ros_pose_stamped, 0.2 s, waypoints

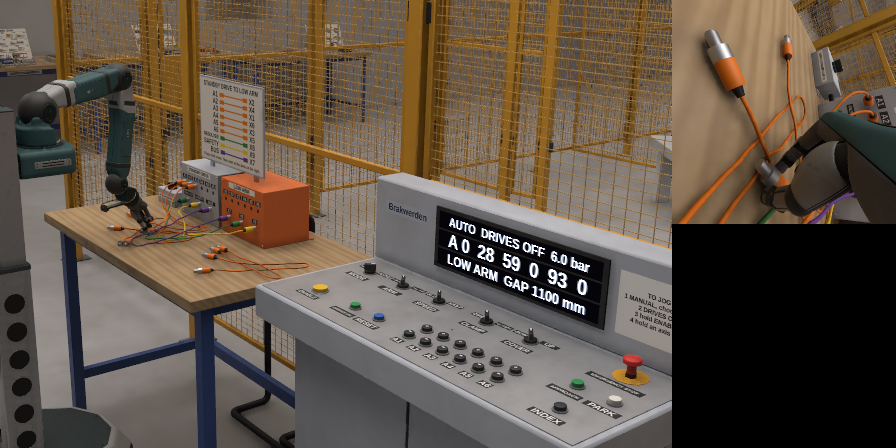R 478 146 866, 32 -27 -91, 66 76 0, 11, tips 15 27 125, 15 62 127, 6 43 74. Base. Camera -905 -2778 1824, 58 76 -28, 80 -60 2
pose: {position: {x: 0.4783, y: 0.1461, z: 0.8657}, orientation: {x: 0.342, y: 0.915, z: -0.073, w: 0.200}}
gripper: {position: 0.0108}
thumb: {thumb_x: 0.0148, thumb_y: 0.0269, thumb_z: 0.1252}
index: {index_x: 0.0153, index_y: 0.0620, index_z: 0.1266}
middle: {middle_x: 0.0063, middle_y: 0.0434, middle_z: 0.0740}
base: {forward: 0.0000, left: 0.0000, turn_left: 0.000}

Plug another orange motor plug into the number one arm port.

pose: {position: {x: 0.4782, y: 0.1500, z: 0.8834}, orientation: {x: 0.352, y: 0.915, z: -0.067, w: 0.188}}
gripper: {position: 0.0000}
thumb: {thumb_x: 0.0155, thumb_y: 0.0289, thumb_z: 0.1248}
index: {index_x: 0.0162, index_y: 0.0536, index_z: 0.1256}
middle: {middle_x: 0.0064, middle_y: 0.0432, middle_z: 0.0744}
